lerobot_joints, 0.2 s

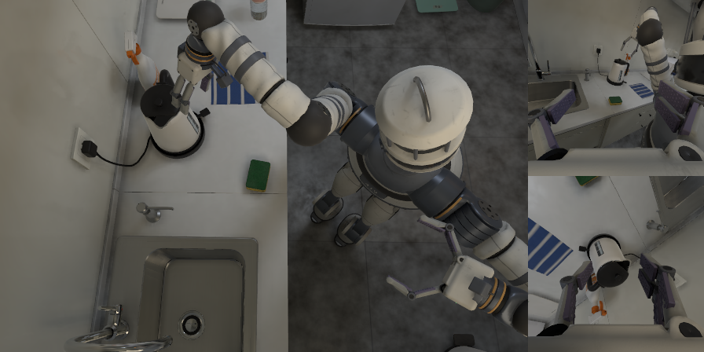R joints 159 -15 -98 94 56 -96 -5, 312 -458 346, 28 -12 -95, 95 15 27, 75. L joints 148 88 101 133 156 47 -8, 252 119 403, 22 -96 -20, -93 -26 24, 120. Torso joints 389. Camera 498 -12 1104, -21 -22 -95, -72 70 -1
{"right_j1.pos": 159.4, "right_j2.pos": -14.5, "right_j3.pos": -98.4, "right_j4.pos": 94.0, "right_j5.pos": 56.4, "right_j6.pos": -96.0, "right_j7.pos": -4.6, "right_grip.pos": 63, "left_j1.pos": 148.4, "left_j2.pos": 88.0, "left_j3.pos": 101.1, "left_j4.pos": 133.4, "left_j5.pos": 155.8, "left_j6.pos": 47.4, "left_j7.pos": -8.5, "left_grip.pos": 100, "t1.pos": 388.9}

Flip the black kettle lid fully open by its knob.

{"right_j1.pos": 154.7, "right_j2.pos": -14.5, "right_j3.pos": -100.2, "right_j4.pos": 96.6, "right_j5.pos": 61.0, "right_j6.pos": -89.9, "right_j7.pos": -15.3, "right_grip.pos": 56, "left_j1.pos": 148.4, "left_j2.pos": 88.0, "left_j3.pos": 101.0, "left_j4.pos": 133.4, "left_j5.pos": 155.9, "left_j6.pos": 47.4, "left_j7.pos": -8.5, "left_grip.pos": 100, "t1.pos": 388.7}
